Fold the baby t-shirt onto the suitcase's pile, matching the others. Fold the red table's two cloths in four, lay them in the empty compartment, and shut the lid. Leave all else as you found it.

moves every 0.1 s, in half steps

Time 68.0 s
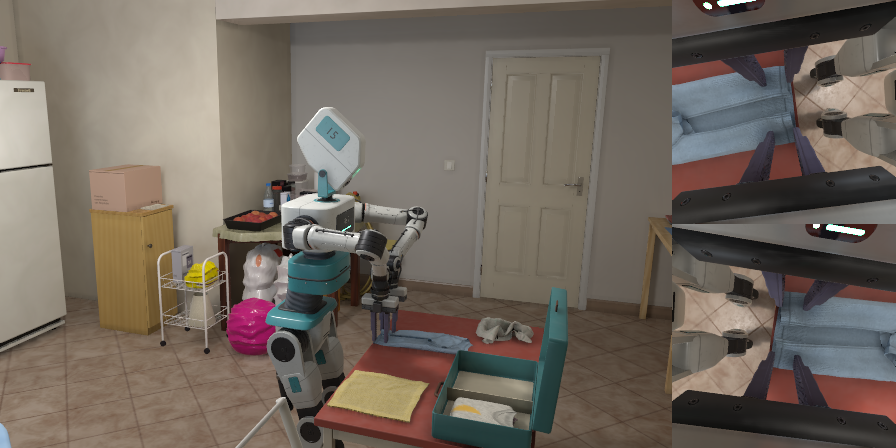C512 R543721771503600507593500465034e528613705 L552721795498600493407500536034e586623860

R500506500 L499506498
R501506502 L500506500
R500506500 L500506500
R500506500 L500506500
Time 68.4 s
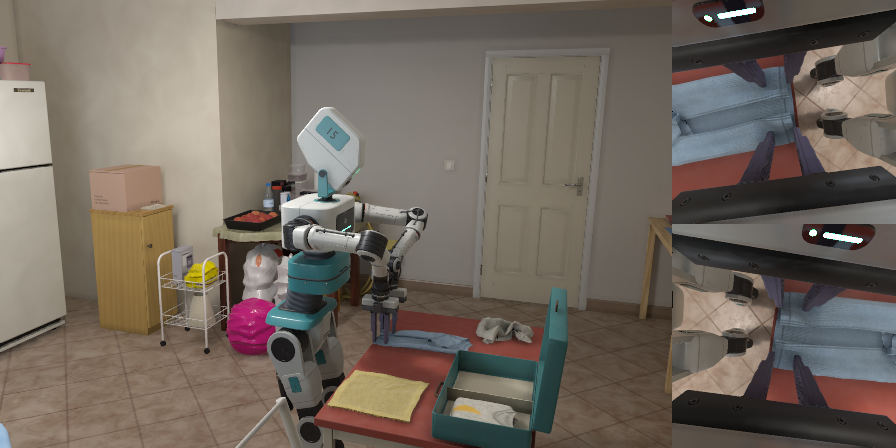C512 R543722771502600506594500465034e529614705 L552722795498600493407500536034e586624859

R500506500 L500506500
R500506500500500500496 L500504500500500500495
L503504501
R503506501500500500490 L504506500501500502490
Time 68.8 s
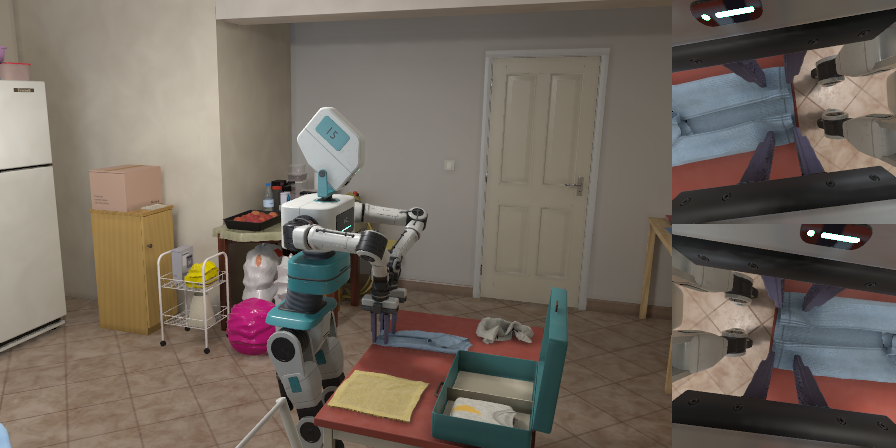C512 R543722771502600506593500464034e529614705 L552723794498600492407501536029e586624859

R504506500
R504506500500500500490 L503504501502500499495
R503506498501500502495 L504504500
R505506497502500499490 L504506500501500502495
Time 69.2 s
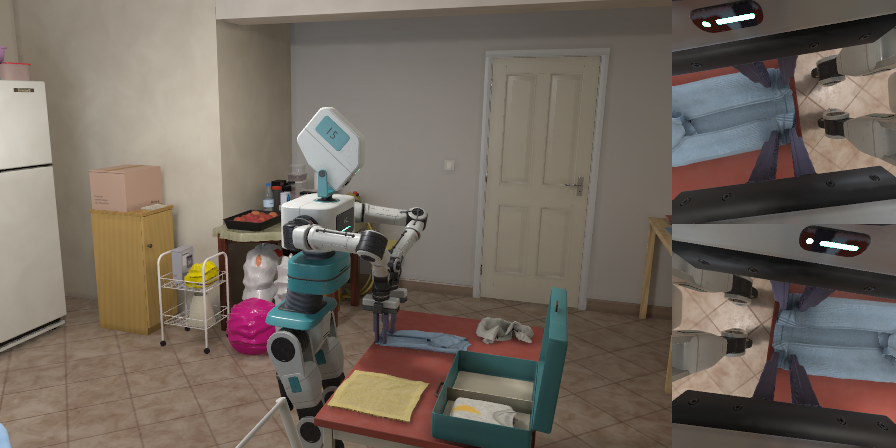C512 R543722771502600506593500465020e529614706 L552723794498600493407501536020e586624859

hold
R502508496500500500496 L504504500500500500495
hold
R503508498498500501497 L504506500503500501497
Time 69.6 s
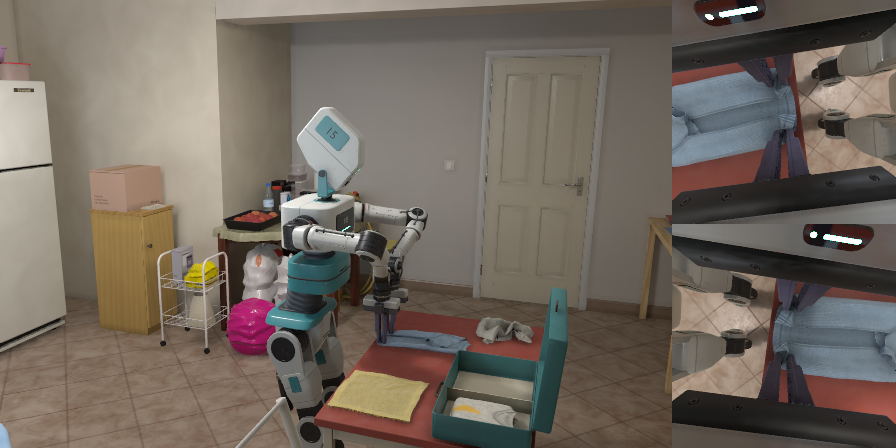C512 R544722771503600507593500464011e529614705 L553723794498600492407501536010e586624859

R505508497
R505506497500500500495 L504504500500500500495
L506504499
R504508495 L504506500
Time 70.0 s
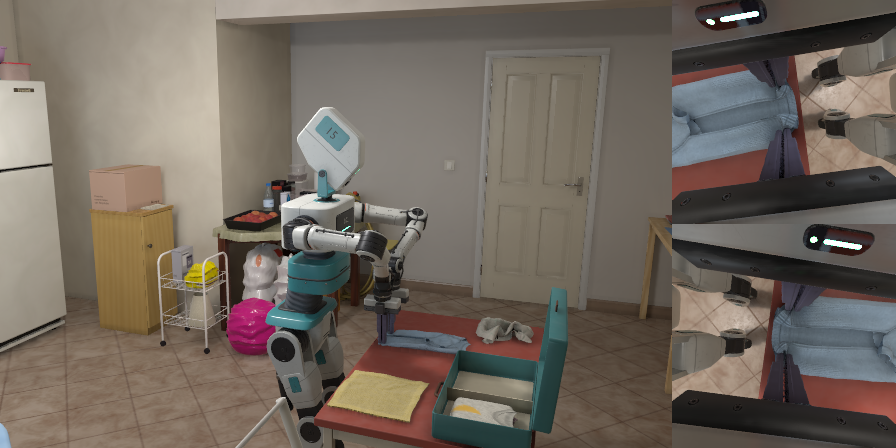C512 R545722771502600506594500465004e529614705 L554723794498600493407501536003e586624859

hold
hold
hold
R501506497 L503504501
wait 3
R510482494 L511480498503498501500
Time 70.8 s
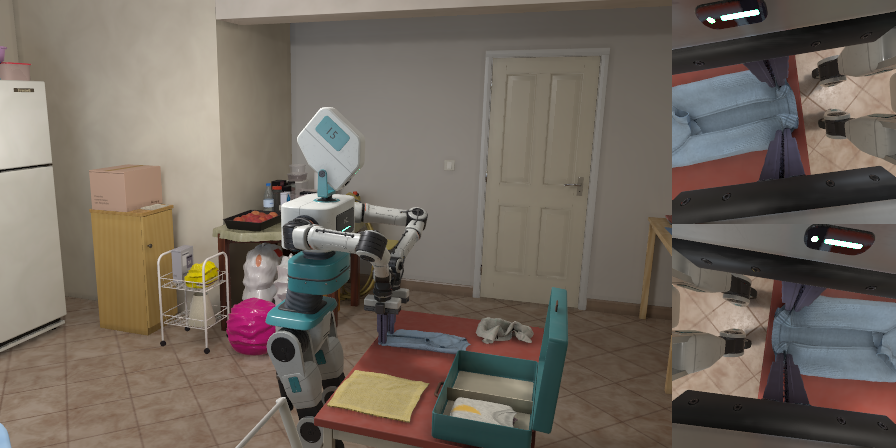C512 R545722770503600506594500465004e529614705 L554723793498600492407501536003e586624859

R520458490501502502500 L520454495
R524448490 L525444492503500501500
R527448491 L527448491
R531450490 L530450488
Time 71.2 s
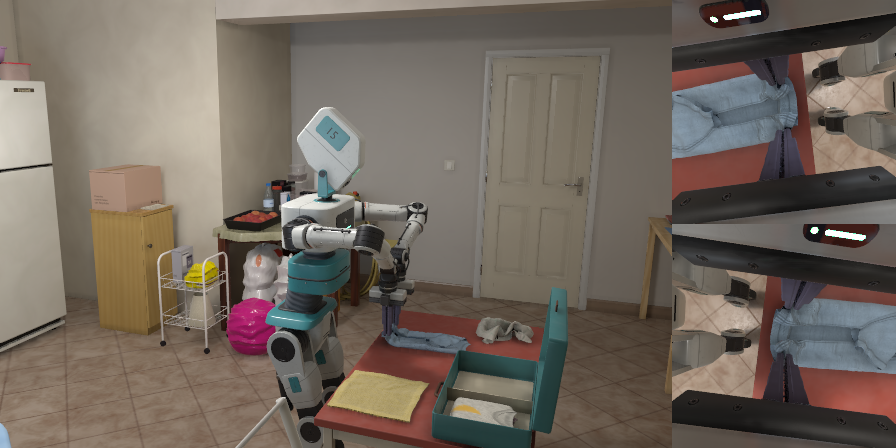C512 R550712768502600507593501464003e526607703 L559712792498600494406500535003e587617861

R537452487 L537454487
R540456485 L540458485
R543462483e496478500 L544460485
R548466483 L548464483
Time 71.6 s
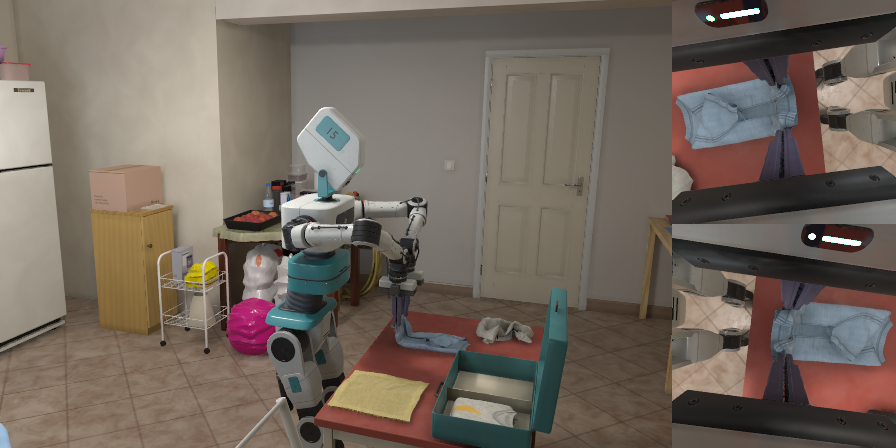C512 R559702765502600507593501464003e524602702 L568702789497600494406500535003e587612862

R551470483 L550470481
R552474482 L551476480e499484494
R554480481499500498500 L553478479
R555486478 L554484481
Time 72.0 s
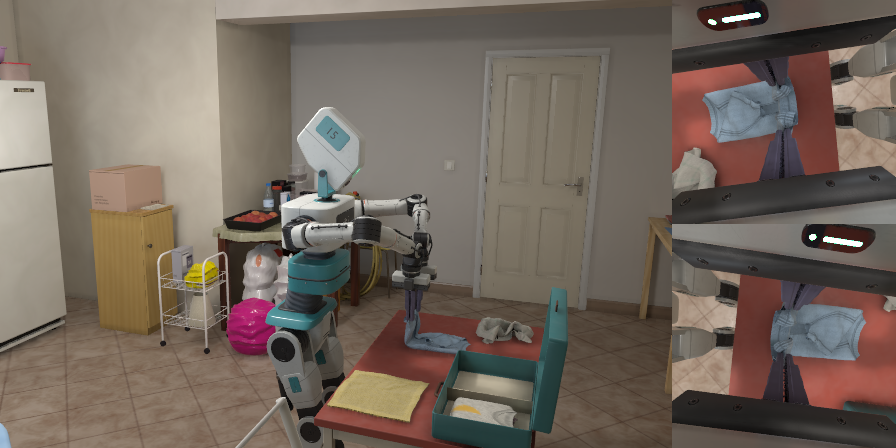C512 R569697762502600507593501464003e525601702 L578697785497600494406500535003e586609861

R551490480 L552490482
R533496489 L532496487
hold
hold
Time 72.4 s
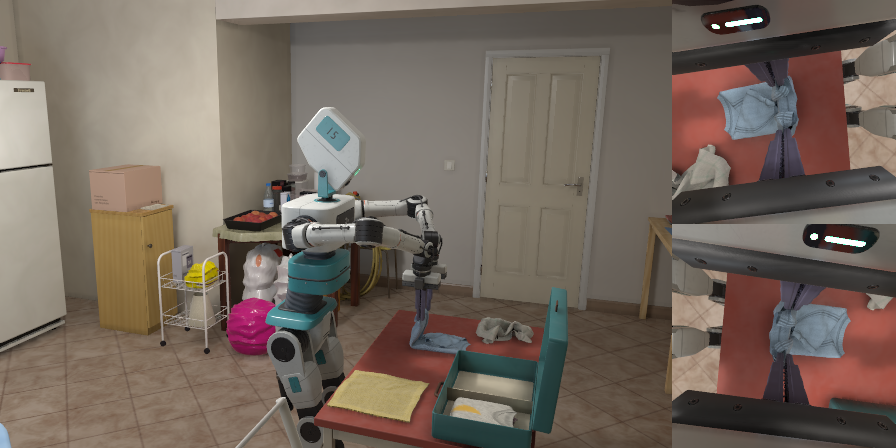C512 R578695758502600507593500464003e526602704 L586695782497600494406499535003e586610859

hold
L501502502
hold
hold
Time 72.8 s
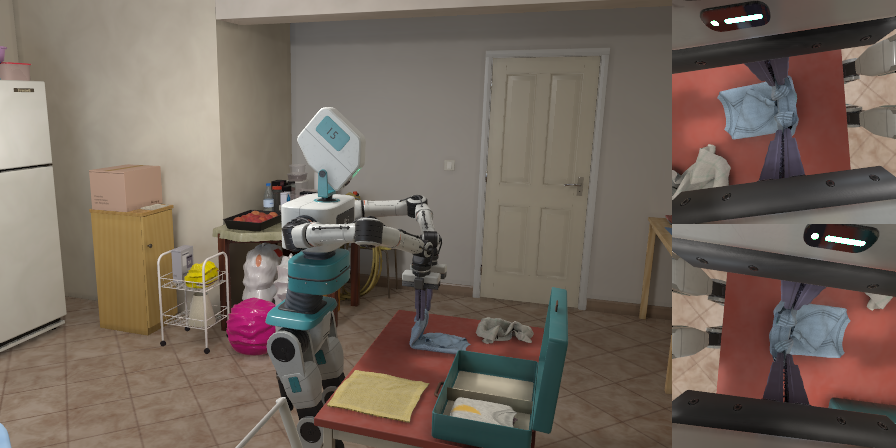C512 R578695758502600506593500464003e526602704 L587695782498600494406500535003e586610859

R521500492e509500511 L523502491
R544500485e516504518 L544504485498500501500
R555506483 L554508481
R554512481 L554512481
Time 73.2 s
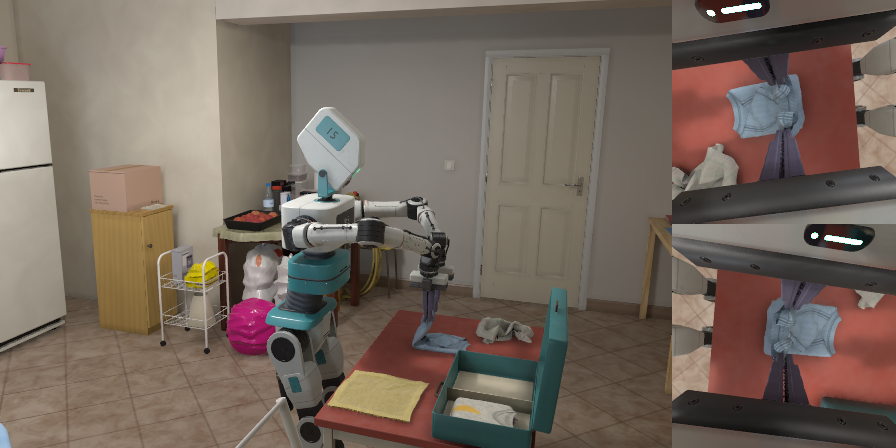C512 R585695756502600506593501464003e529604707 L594696779497600494406499535003e586612856

R552518482 L551518480
R551522480 L551522480
R548528483 L548526483
R546530484 L544530485e492518472
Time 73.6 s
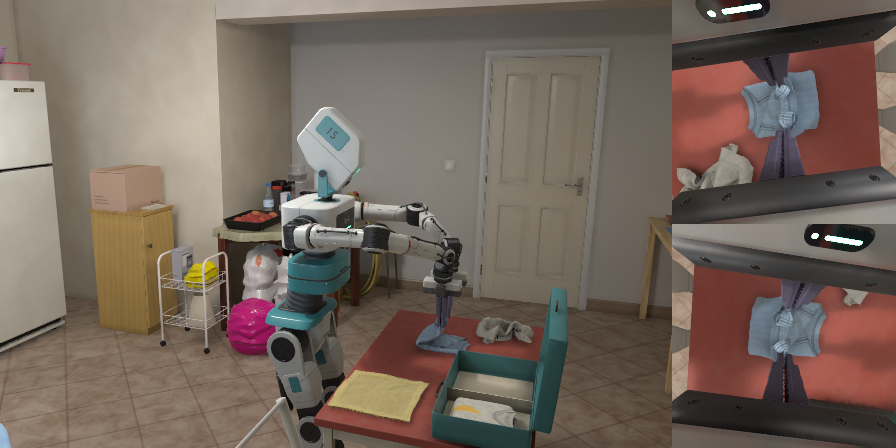C512 R595699752502600507593501464003e533610712 L604700776497600494406499535003e585617849

R542534484 L541536487e491518466
R538538486 L538538486e489528467
R533542489 L534542486499500498500e487532468
R529544490 L530544488
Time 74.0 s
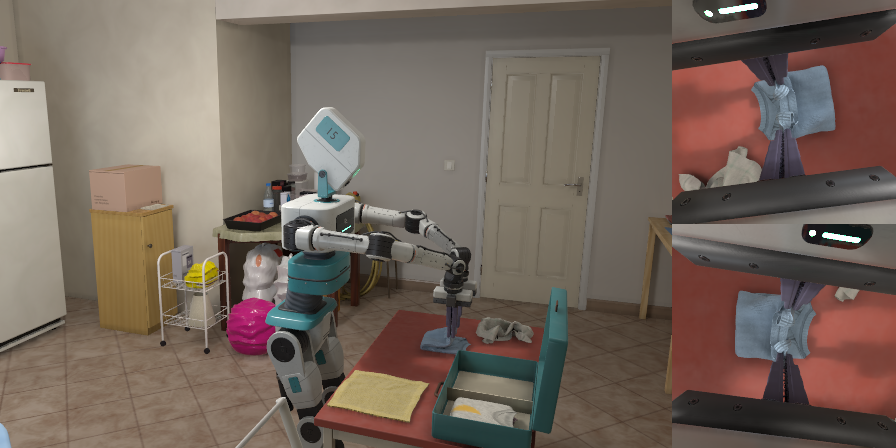C512 R605709749502600507593501464003e537619718 L614709772497600493406499535003e583623841

R525544492 L525544492
R519544493 L519542493
R511526495 L511526495
hold
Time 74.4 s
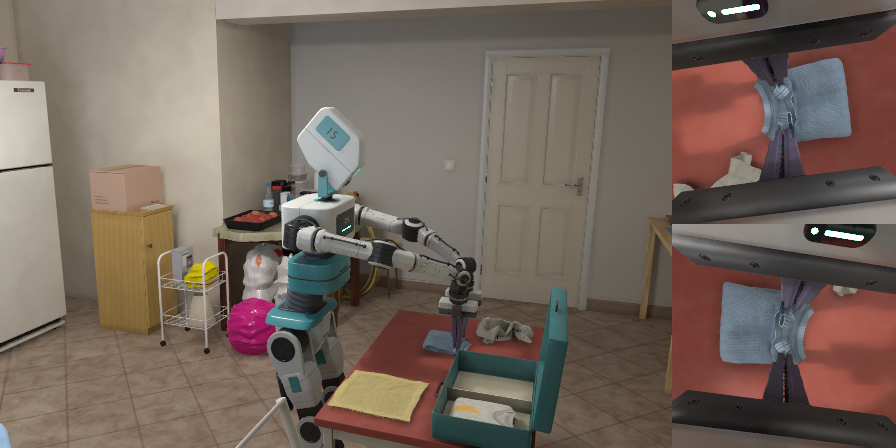C512 R609717747502600507593500464003e539626724 L618717770497600493406500535003e579629835

hold
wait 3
R500500500
hold
hold
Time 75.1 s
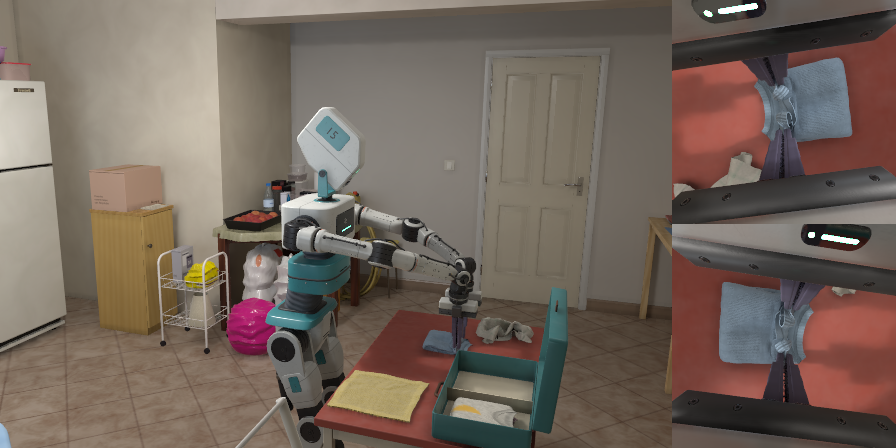C512 R609717747502600506593500464003e539625724 L618717770497600493406500535003e579629835

R503502501500498500510 L503500501500500500510
R504502500500498500519 L503500501500500500519
R504500500 L502500499
R504500500500500500514 L504500500502500499526
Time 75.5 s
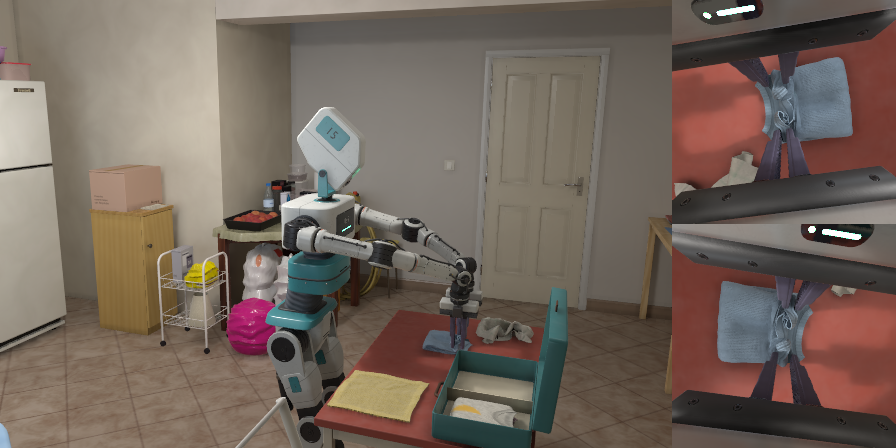C512 R610717747502600506594500465022e539626725 L619717771498600493407500535011e579629835

R509498499499500498500 L508498498501500497500
R514496496497500495506 L511498495499500494507
R516496495498500492500 L516496495496500493500
R515496493499500494500 L517496497497500495500
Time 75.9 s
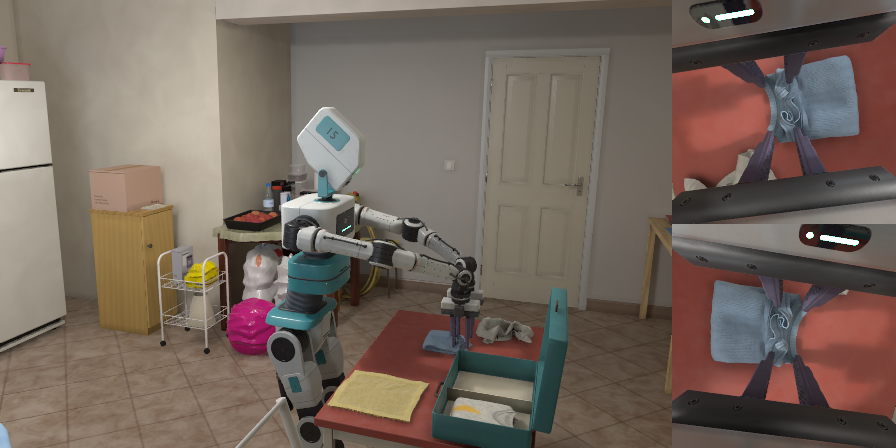C512 R612716746505600505594497465036e539626725 L621716770501600492407504535036e579629835

R519492493498502492500 L519492493498500492500
R522488494497502490500e502484499 L522488489497500490500
R523484491495500489500 L523484491495500489500
R517482490497500490500 L522482494497498490511
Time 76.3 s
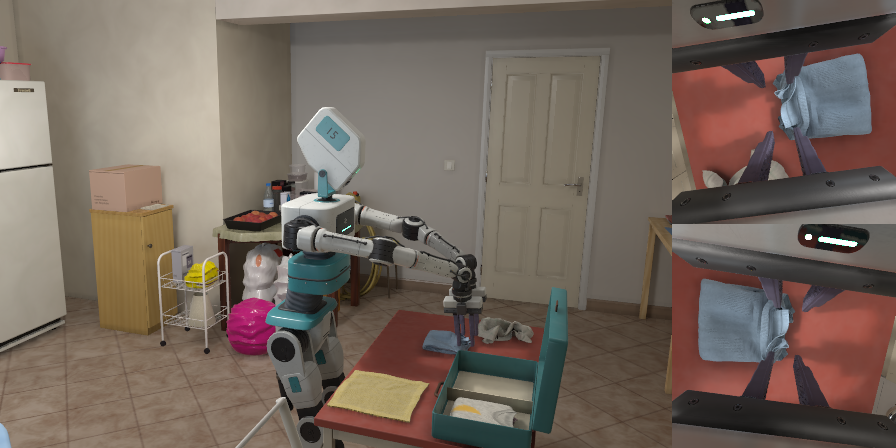C512 R617714745512599503593489464036e539623725 L626714768508599490407511535036e580628835

R490470480 L509476504500490496500
R462456472501500502500 L497466511501480502522
R448448468501500506500 L489462516503478505500
R445446471502500508500 L487462517503478505534e508466514
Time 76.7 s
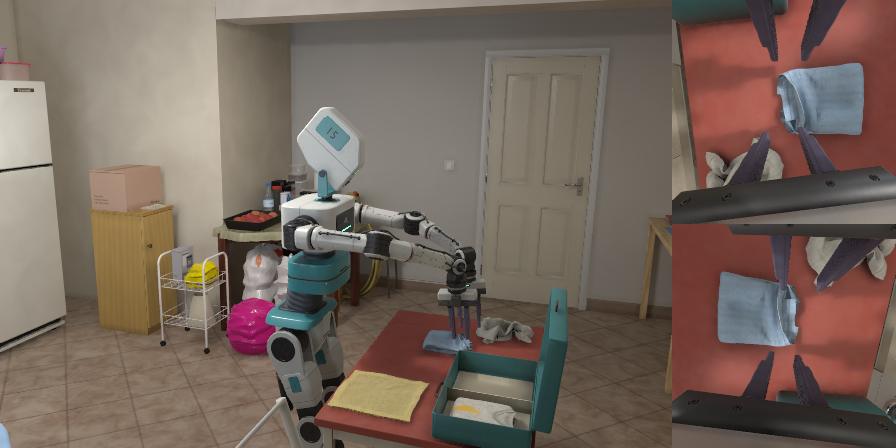C512 R611705739513599502593489464036e535615714 L626707770509599491404511524052e582623838

R445448471504500507500 L488464519503478505500
R445452471503498505500 L489464516502478508508
R442470474501498506500e462468457 L485476509501474506500
R439486481501500506500 L480488503502470503508
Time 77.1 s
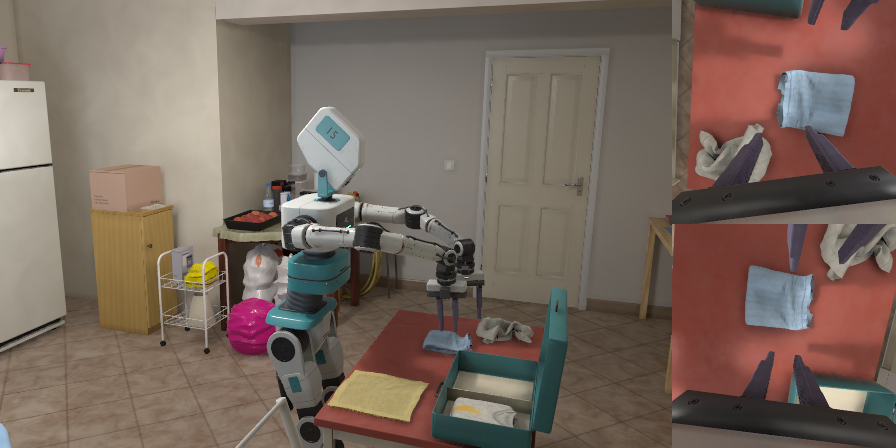C512 R597695732509600504593493465036e526607702 L622700773506600495400507503086e583618841

R437496482 L479492501502470503500
R437496482502500503500 L480492498502472503509
R438498484 L478494499501470506500
R437498485500500504500 L478492499501470506508
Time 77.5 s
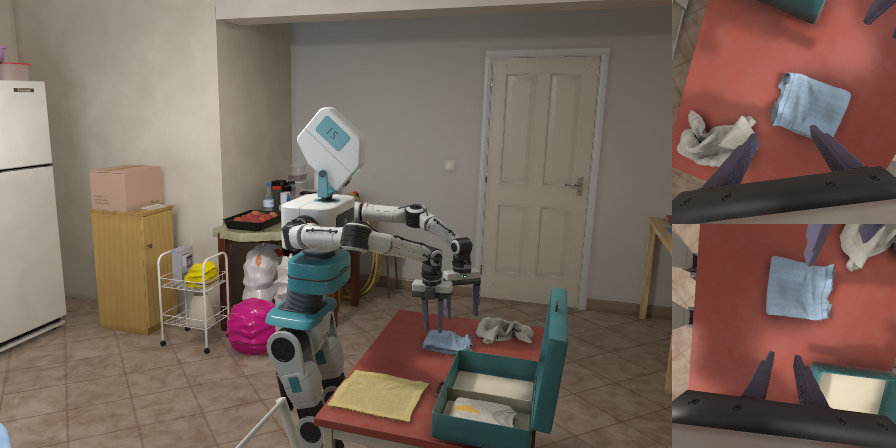C512 R583695729507600505593495464036e516604693 L618698773504600497402503480103e583616841

R438496484501500506500e459486471 L481492500502470503500
R438496484 L480492498502472503508
R437496485500500504500 L478492499502472503500
R437498485500500504500 L478492499502470503509e498488501
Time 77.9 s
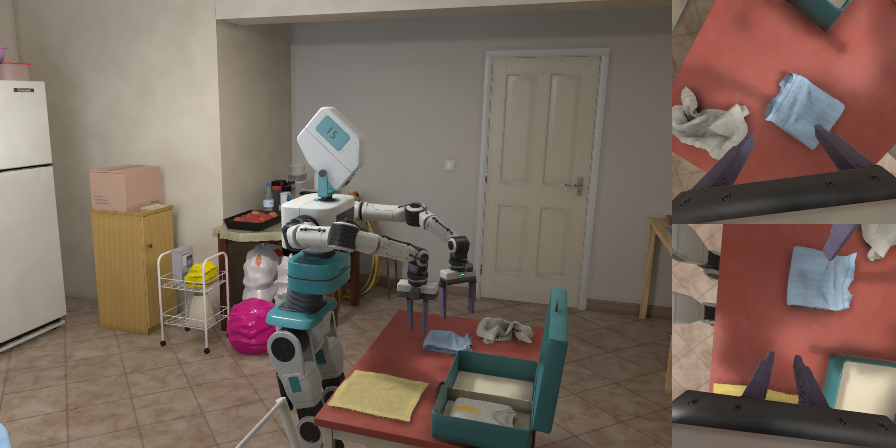C512 R569694725504600506593498464036e506602686 L613696773502600500409502458120e583615841

R438496484502498503500 L481492500500470504500e500488500
R441496484502498503500 L481494500500472504500e500490500
R464498491 L488496500501484502500e500494500
R489500497
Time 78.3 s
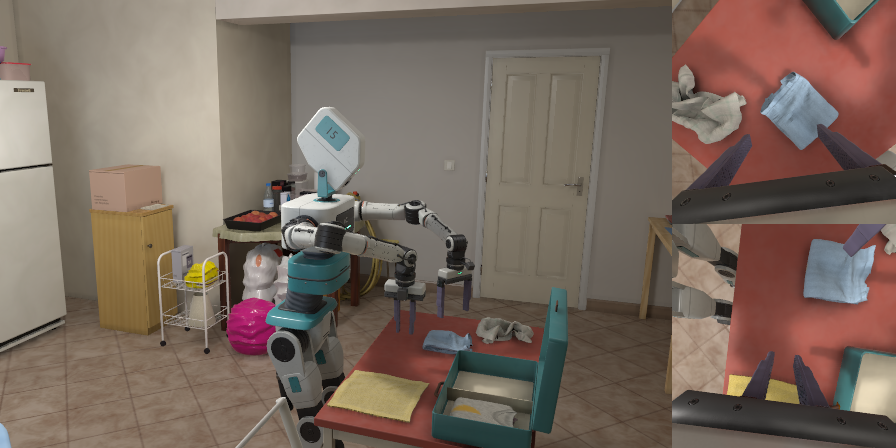C512 R559693723503600507594500465036e496602682 L610695773500600500417500444120e583613841

hold
L500502500500500500500
hold
hold
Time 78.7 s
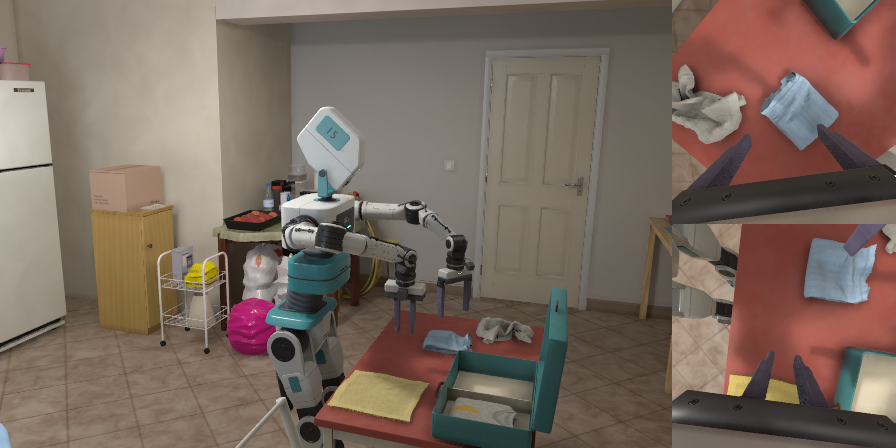C512 R559693723502600507594500465036e496602682 L610695773500600500417500444120e583613841

L498506497500484500500
L496512493500470500500
L495514491500466500500
L495512491500466500500
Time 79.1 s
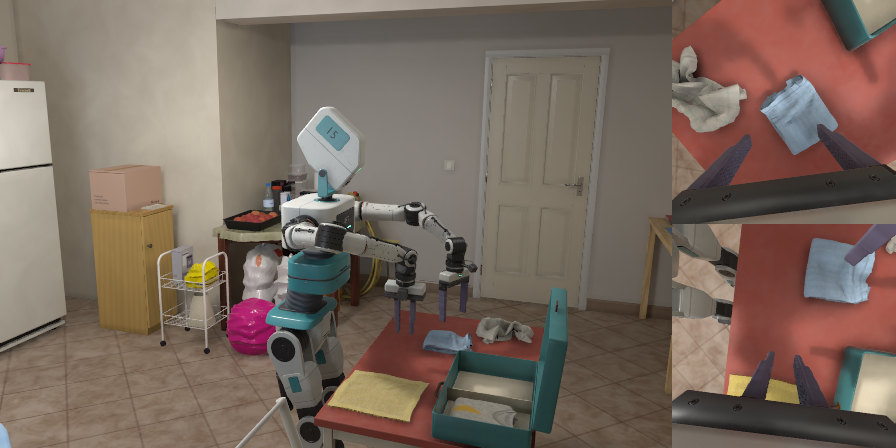C512 R559693723502600507594500465036e496602682 L609698771500600500431500428120e582614840

L493512493500464500500
L493514493500464500500
L495514491500466500500
L495512491500466500500
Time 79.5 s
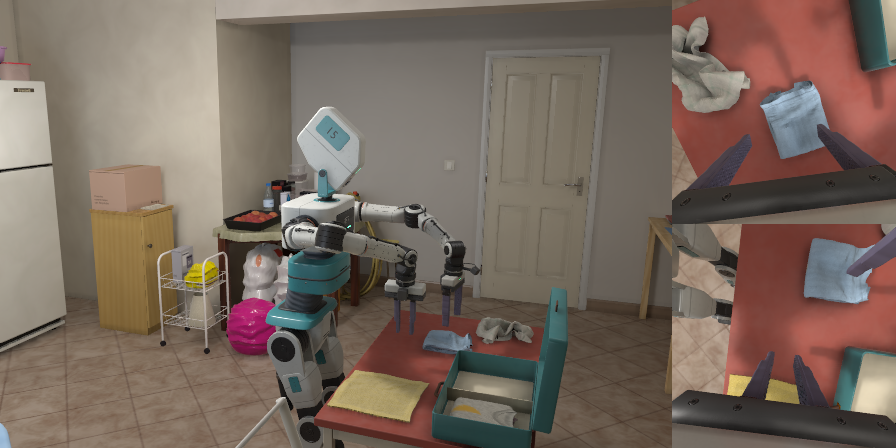C512 R559693723502600507594500465036e496602682 L608700770500600500450500413120e582616838

L495512491498466501500e499500494
L494514494498466501500
L496512493500466500500
L495512491500466500500
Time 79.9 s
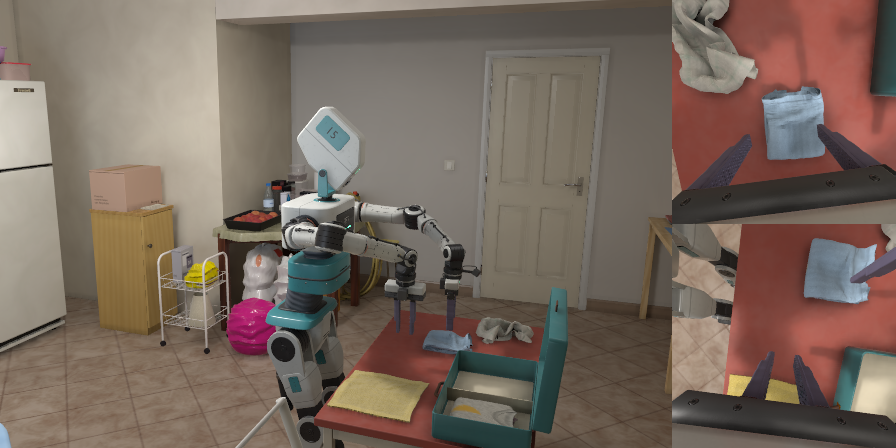C512 R559693723502600507594500465036e496602682 L607703768500600500475500403120e581617836

L492514491500466500500
L493514493500466500500
L496512493500466500500
L495512491500466500500
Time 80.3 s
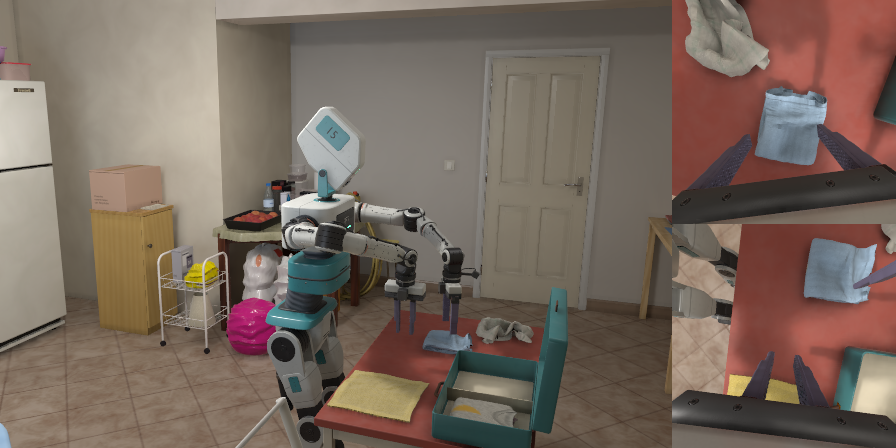C512 R559693723502600507594500465036e496602682 L605706766499600500505500400120e580618834

L494514490500466500500e494500490
L495514491500466500500
L496512493500464500500
L494514494499466498500
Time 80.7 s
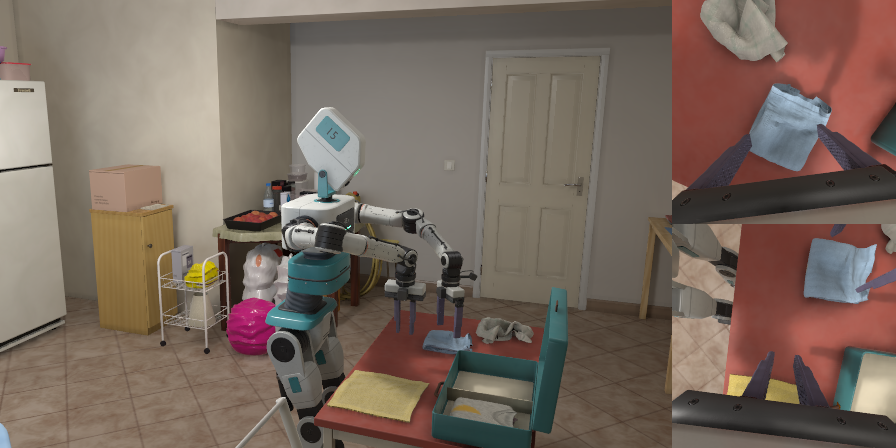C512 R559693723502600507594500465036e496602682 L604709764500600500531500405120e579619832

L496518493499472498500
L496520493500476500500
L497522495500478500500
L500522496500480500500
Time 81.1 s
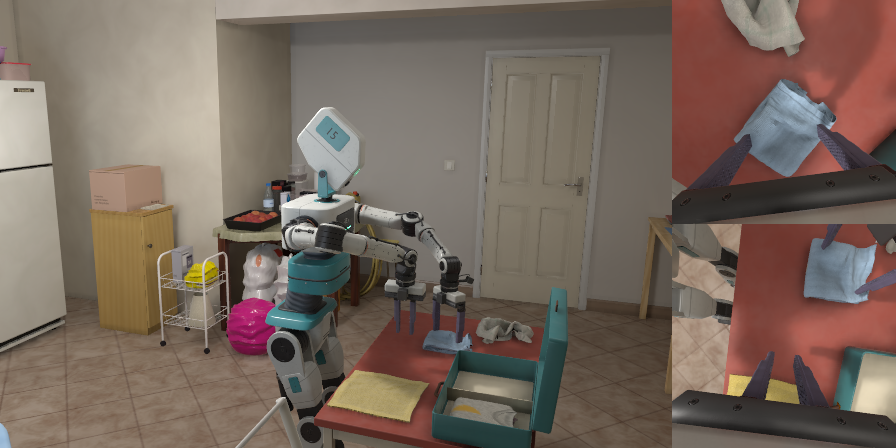C512 R559693723502600507594500465036e496602682 L603713763500600500547500412120e578622830

L501522497500488500500
L499522498500496500500
L500522500
L500522500
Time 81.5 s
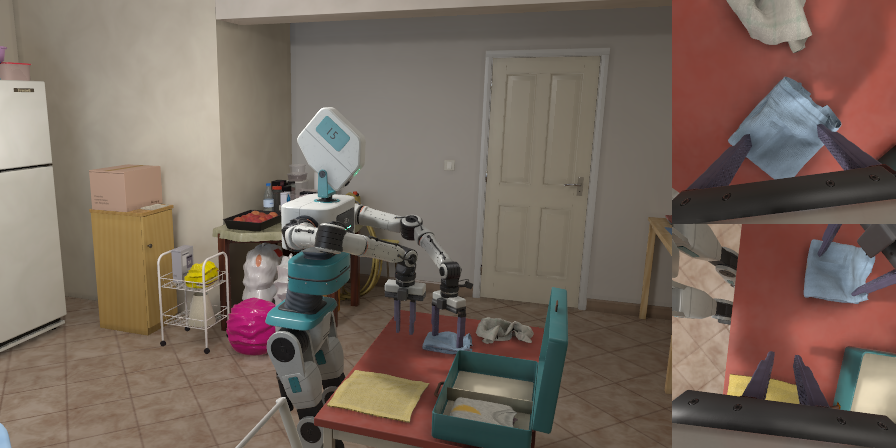C512 R559693723502600507594500465036e496602682 L603718763500600500552500414120e577625829

L500514500
hold
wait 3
L500502500
L500504500
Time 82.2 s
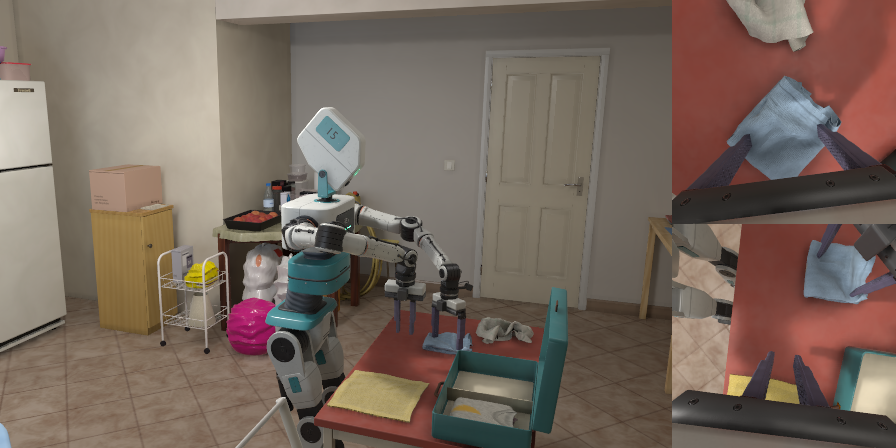C512 R559693723502600507594500465036e496602682 L603720763500600500552500414120e577627828

hold
hold
L500502500
L500504500
hold
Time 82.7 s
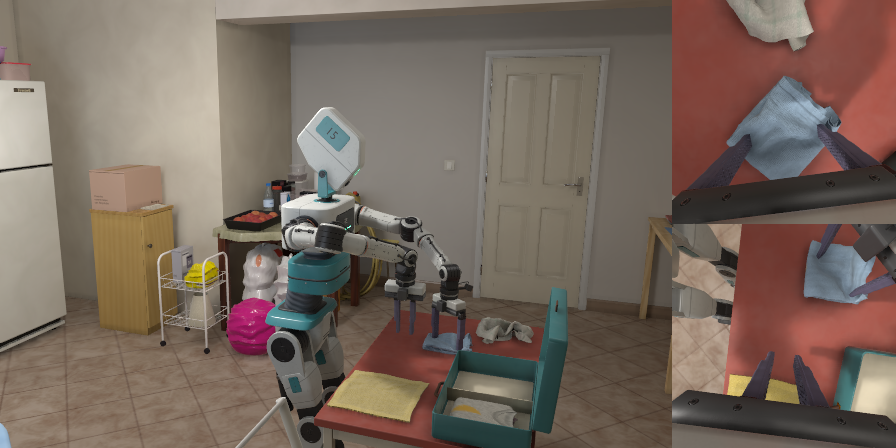C512 R559693723502600507594500465036e496602682 L603720763500600500552500414120e577627828

hold
hold
L500502500500508500500
L500502500500522500500
L500504500500534500500
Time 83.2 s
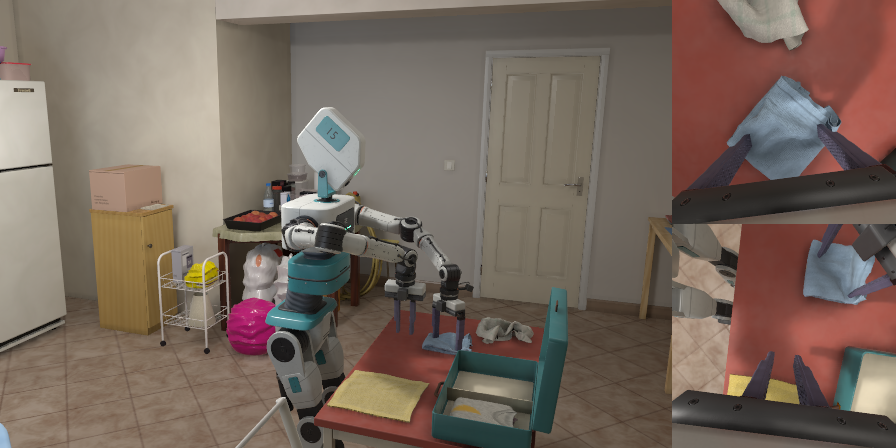C512 R559693723502600507594500465036e496602682 L603721763500600500545500411120e576627828

L502504499500536500500
L502502499500536500500
L502504499499538498500
L500504500497538499500
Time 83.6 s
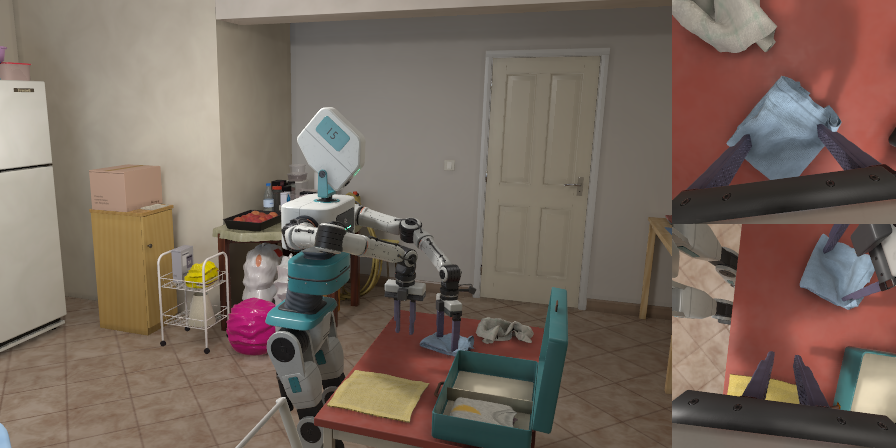C512 R559693723502600507594500465036e496602682 L603721763500600500518500402120e576628828

L501504502498536501500
L503504501500536500500
L502504499500536500500
L502504499500536500500
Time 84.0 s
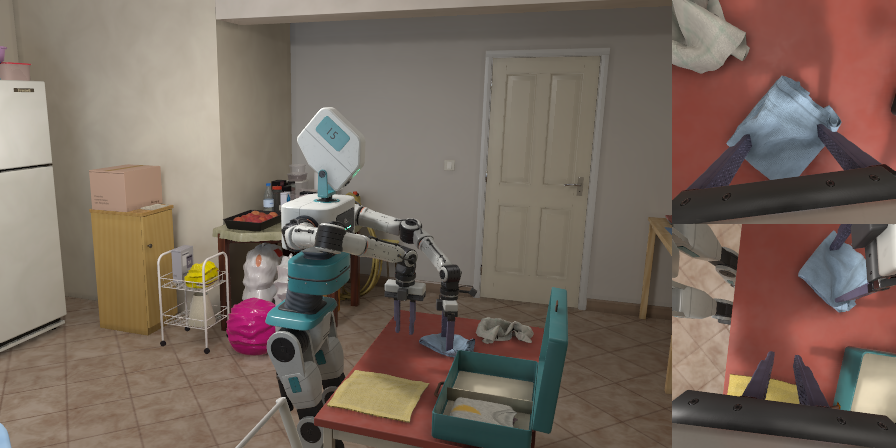C512 R559693723502600507594500465036e496602682 L603721763499600500491500400120e576629828

L500504500499538498500
L500504500499538498500
L500504500498536501500
L501504502498528501500
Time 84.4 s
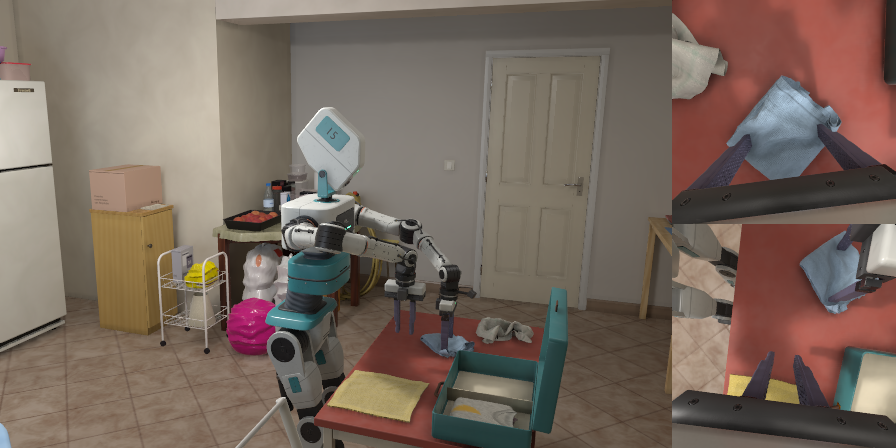C512 R559693723502600507594500465036e496602682 L603721763500600500467500406120e576630829

L503504501500514500500
hold
hold
hold
hold
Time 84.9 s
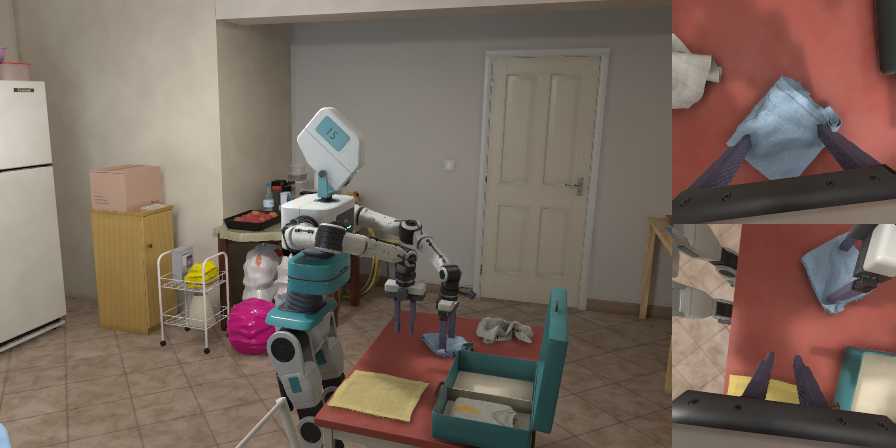C512 R559693723502600507594500465036e496602682 L603721763500600500458500409120e576630828

L500504500498512501500
L500504500498530501500
L500506500500540500500
L500504500500544500500
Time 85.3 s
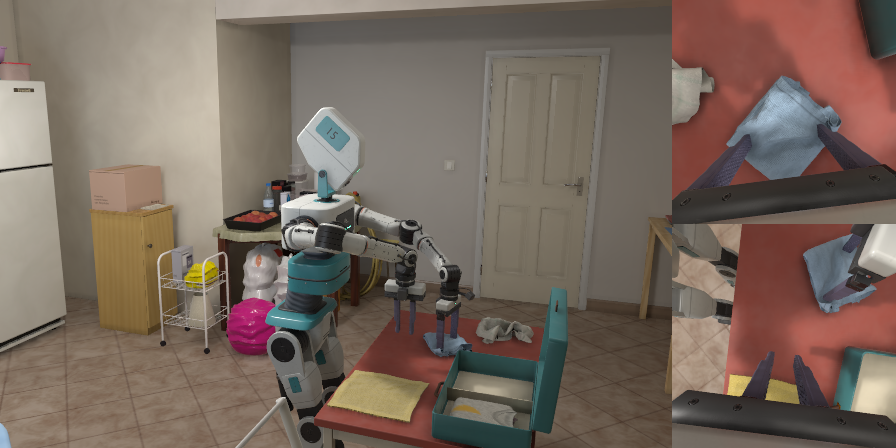C512 R559693723502600507594500465036e496602682 L603721763500600501442500418120e576630828

L502504499498546501500
L502506499498546501500
L500504500498544501500
L500504500498544501500
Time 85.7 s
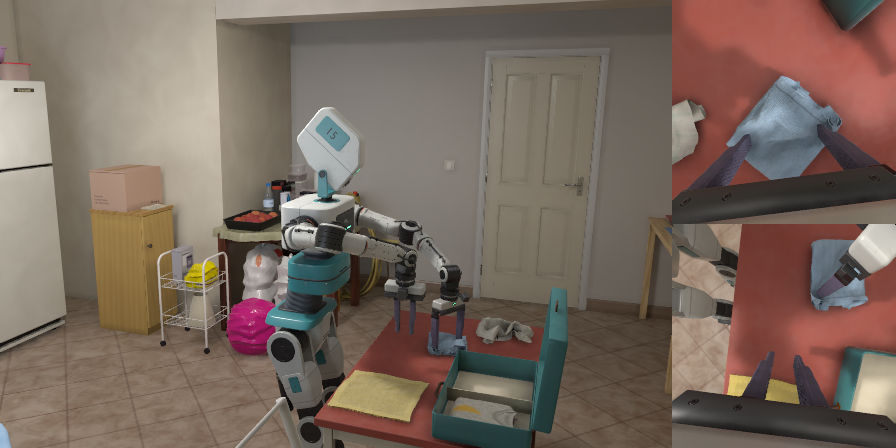C512 R559693723502600507594500465036e496602682 L603721763500600500418500442120e576631829

L500506500500544500500
L500506500500544500500
L500506500498544501500
L498504501499544503500
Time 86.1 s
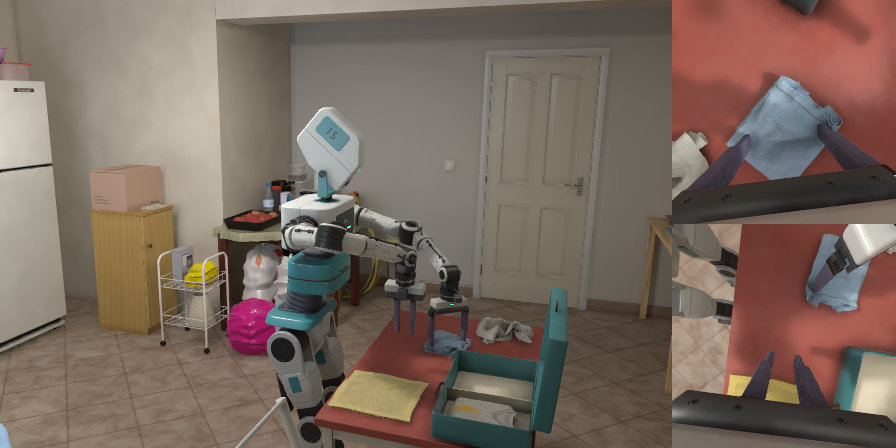C512 R559693723502600507594500465036e496602682 L603721763500600501405501468120e576631829

L498504501499546503500
L498506501500546500500
L500506500500544500500
L500506500499544503500
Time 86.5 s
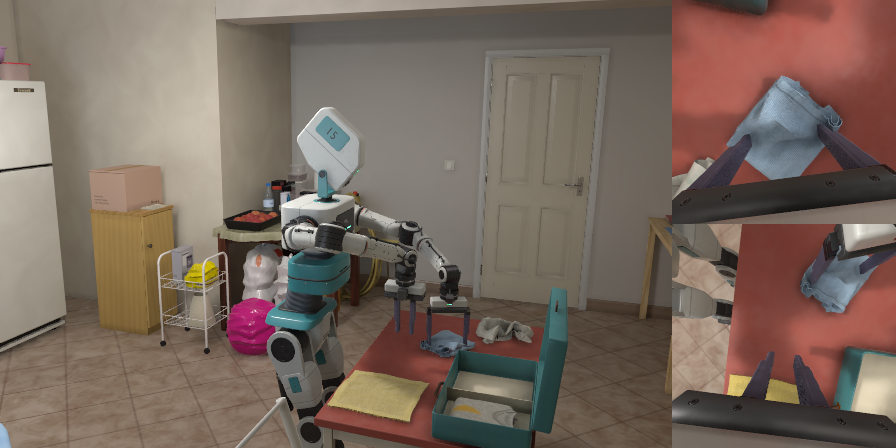C512 R559693723502600507594500465036e496602682 L603721763501600500400501502120e576632829

L500506500499544503500
L498504501500544500500
L497504499501546502500
L499504498501546502500
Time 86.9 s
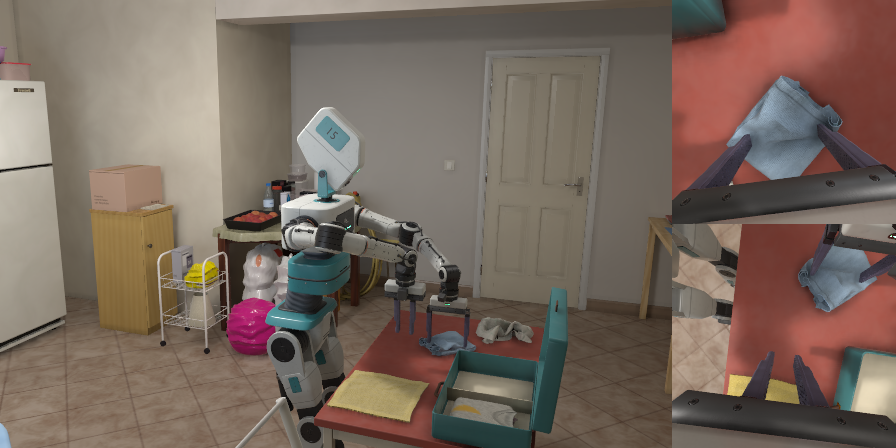C512 R559693723502600507594500465036e496602682 L604721763500600501408500538120e576632829

L498506501499544503500
L498506501499544503500
L498504501500544500500
L497504499500544500500
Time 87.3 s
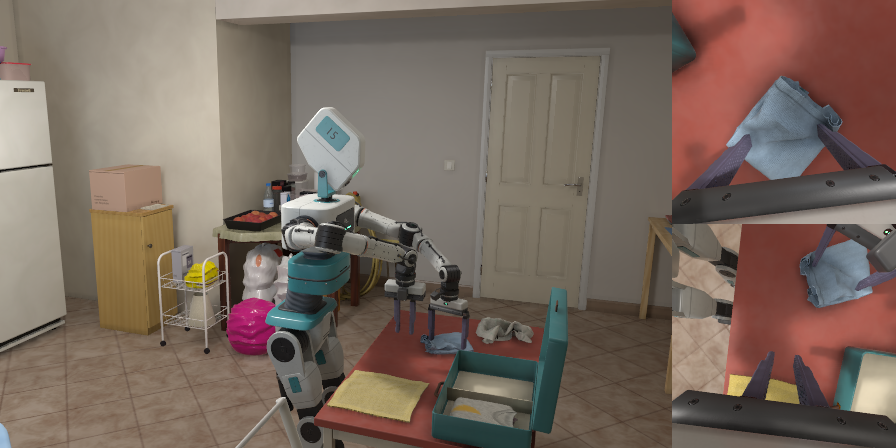C512 R559693723502600507594500465036e496602682 L603721763501600500425501566120e576633830

L500504500501546502500
L498506501501546502500
L497506499501532502500
L498506501501514502500
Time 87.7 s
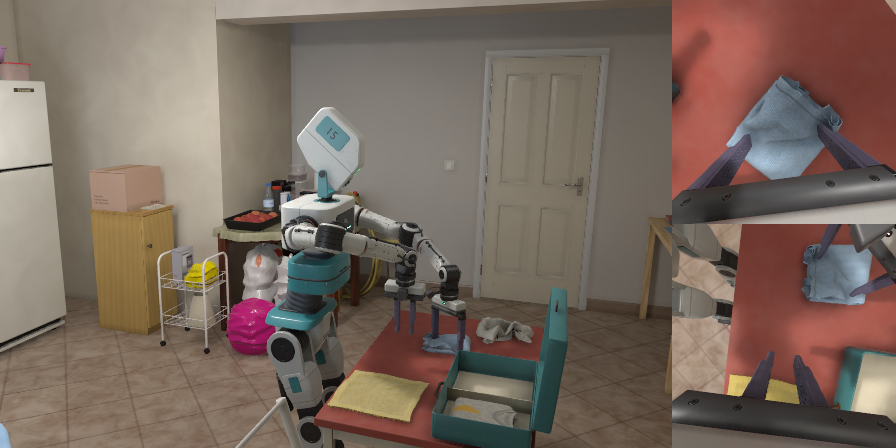C512 R559693723502600507594500465036e496602682 L604721763501600500448500586120e576633830

hold
hold
hold
hold
L498484501
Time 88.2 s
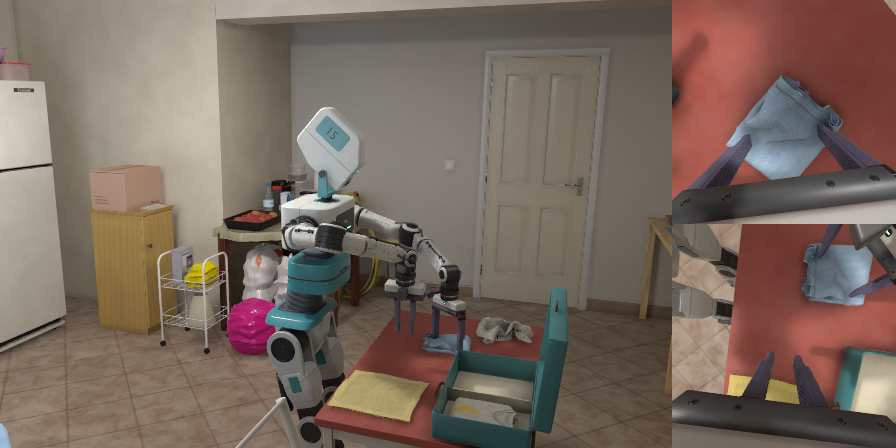C512 R559693723502600507594500465036e496602682 L604721763500600500450501586120e576633830

L497462502
L498450501
R502500503 L498450501501498502486
R515504517 L496464512499488503500e514474515
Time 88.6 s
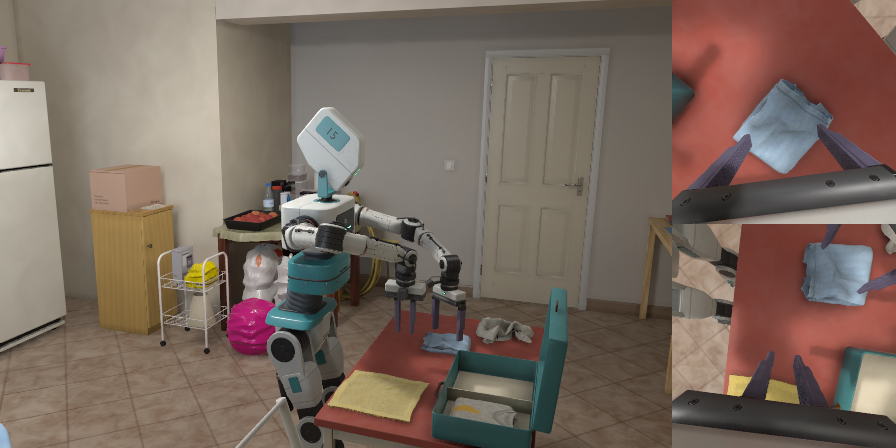C512 R559693723502600507594500465036e496602682 L603712763500600500449500586120e578629832

R529510532500502500503 L494480525499478503473
R536512539 L495488531499472503500
R536512539e550498528 L493488530498470504476
R536512539500500500500 L492486529497470502500
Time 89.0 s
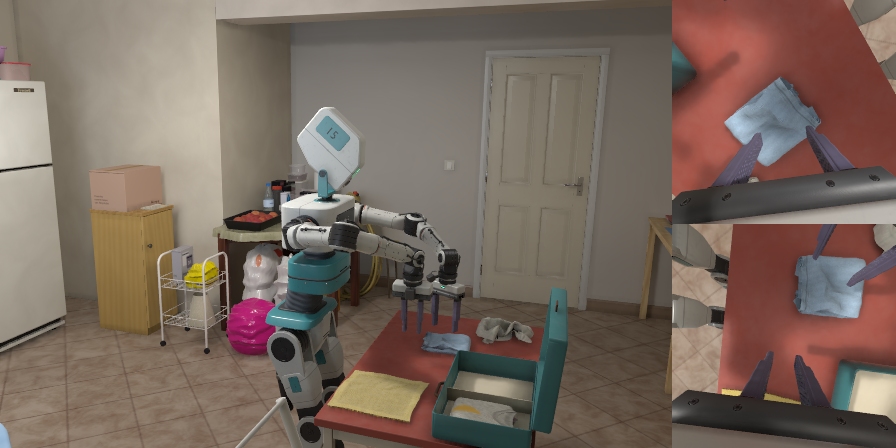C512 R567696732502600507593500464039e506602687 L601707770498600498431500572080e582625840

R536512539 L494486529497470502487
R536514539 L494488529499470503500
R535512537 L494488529499472503486
R535512537 L493488527498472504500
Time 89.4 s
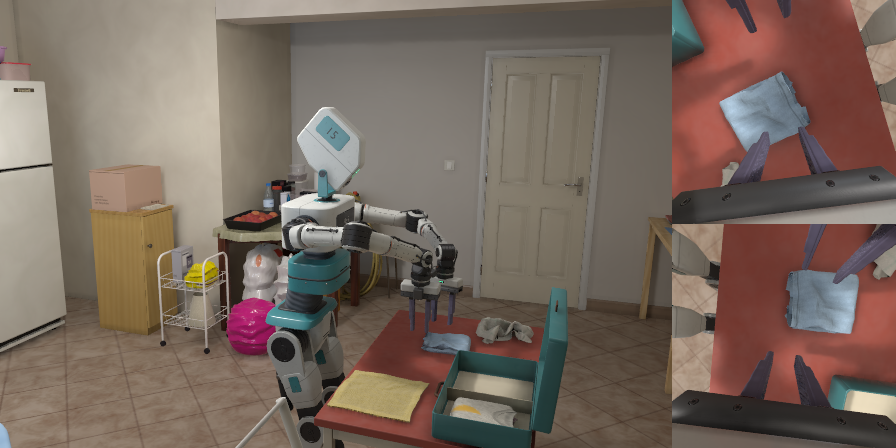C512 R575698740502600506593501464039e516604693 L600705776497600496417500555053e585624850

R536512539 L494486529498470504487
R536512539e538506535 L493486530498470501500e508486540
R532510537 L493488527498474501500e505486532
R520506521 L496494516499484503500
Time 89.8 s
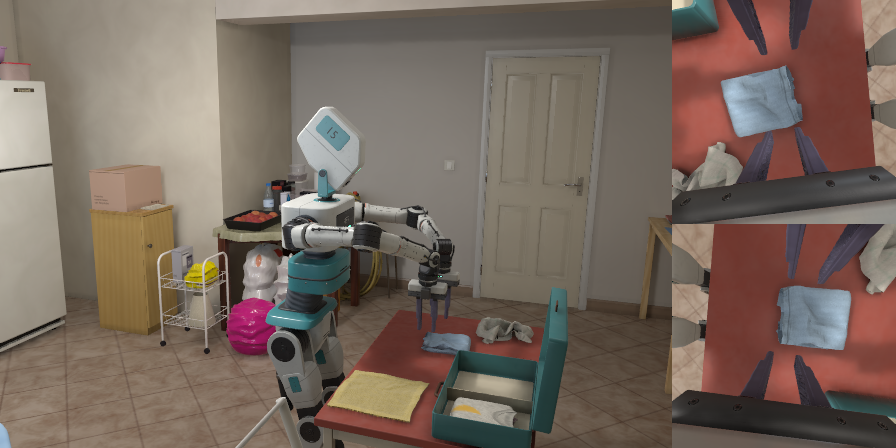C512 R582701748502600506593501464039e525606701 L599702782498600494408500538040e586621859

R506502506
hold
R500500500
R502504503 L499502498
